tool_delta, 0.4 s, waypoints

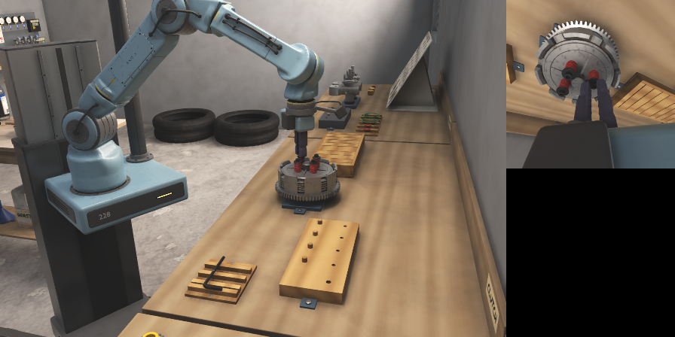R 96 348 1029, 0 100 0, -34 0 94, 9. Base. Camera 460, -2 35 94, 100 5 0

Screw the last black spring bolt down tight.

R503502502500500604517 B500500500
